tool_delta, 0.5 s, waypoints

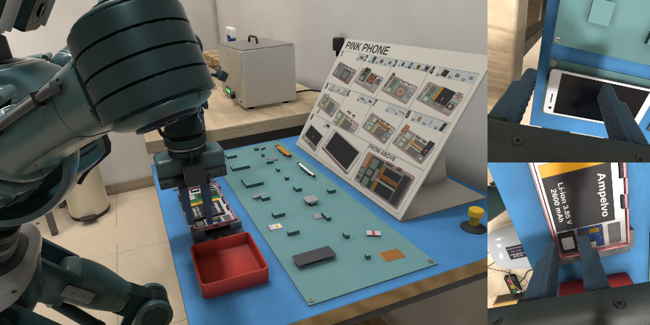R -108 340 561, 2 100 -1, 95 -1 32, 22. L -141 302 899, 0 100 1, 31 0 -95, 66. Base. Camera 376, -3 40 92, 100 9 0

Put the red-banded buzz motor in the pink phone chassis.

R498503493500500501500 B500500500
